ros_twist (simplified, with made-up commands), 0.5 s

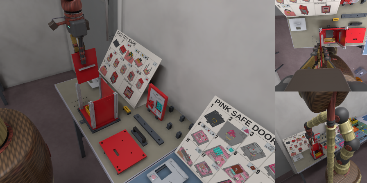R 447 135 1093, 5 0 -100, 0 -100 0, 2. Base. Camera 207 -564 1514, 48 60 -63, 81 -58 7

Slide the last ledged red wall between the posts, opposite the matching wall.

twist: {linear: {x: 0.012, y: 0.000, z: -0.007}, angular: {x: 0.00, y: 0.08, z: 0.00}}
gripper: {position: 0.000}
cmd_vel: {linear: {x: 0.000, y: 0.000}, angular: {z: 0.000}}
